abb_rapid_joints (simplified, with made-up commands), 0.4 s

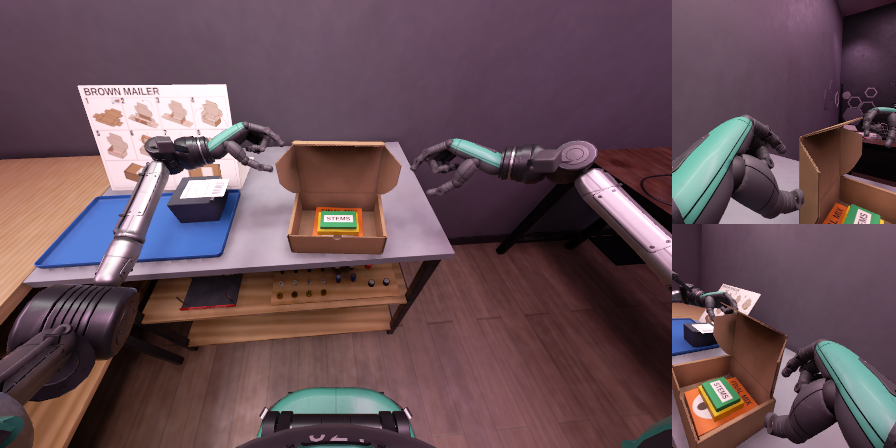R joints 31 57 -17 102 108 -49 -19, 534 -192 984, 7 64 -77, 77 45 45, 32, tips 15 15 124, 15 80 125, 6 43 74, -10 40 66, -21 39 60. L joints 48 25 -11 66 109 -71 -36, 614 149 993, -7 -86 -51, -69 41 -60, 32, tips 15 -14 125, 15 -79 125, 6 -43 75, -10 -40 66, -22 -40 60. Torso joints 237. Base. Head 0 41. Camera 140 0 1286, 66 0 -75, 0 -100 0
T_ROB_R: MoveAbsJ [30.7,56.8,-17.4,102.3,108.1,-49.4,-19.0], v10, fine, tool0;
T_ROB_R: g_MoveTo 31.9;
T_ROB_R: Set_thumb [14.8,14.7,124.2];
T_ROB_R: Set_index [15.4,79.8,125.1];
T_ROB_R: Set_middle [6.2,43.5,74.1];
T_ROB_R: Set_ring [-9.5,40.2,65.7];
T_ROB_R: Set_little [-20.9,39.1,59.6];
T_ROB_L: MoveAbsJ [47.5,25.5,-10.7,65.6,109.5,-71.3,-36.3], v10, fine, tool0;
T_ROB_L: g_MoveTo 32.2;
T_ROB_L: Set_thumb [15.0,-14.2,124.7];
T_ROB_L: Set_index [14.6,-79.3,125.4];
T_ROB_L: Set_middle [6.1,-43.5,74.5];
T_ROB_L: Set_ring [-9.8,-40.2,66.4];
T_ROB_L: Set_little [-21.7,-39.5,59.8];
Set_torso [237.3];
Set_base [0.0,0.0,0.0];
Set_head [0.0,41.2];

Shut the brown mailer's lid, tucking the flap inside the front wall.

T_ROB_R: MoveAbsJ [40.5,40.5,-17.4,79.9,118.9,-60.7,-32.8], v300, fine, tool0;
T_ROB_R: g_MoveTo 32.1;
T_ROB_R: Set_thumb [15.3,14.9,124.2];
T_ROB_R: Set_index [15.2,79.6,125.0];
T_ROB_R: Set_middle [5.7,43.5,74.4];
T_ROB_R: Set_ring [-9.7,39.6,66.2];
T_ROB_R: Set_little [-20.7,39.1,59.6];
T_ROB_L: MoveAbsJ [47.5,25.5,-10.7,65.7,109.4,-71.2,-36.2], v10, fine, tool0;
T_ROB_L: g_MoveTo 32.3;
T_ROB_L: Set_thumb [15.0,-14.1,124.7];
T_ROB_L: Set_index [15.3,-79.3,125.6];
T_ROB_L: Set_middle [6.1,-43.5,74.8];
T_ROB_L: Set_ring [-10.0,-40.0,66.0];
T_ROB_L: Set_little [-21.3,-39.7,59.9];
Set_base [0.0,-0.1,0.0];
Set_head [0.1,41.2];
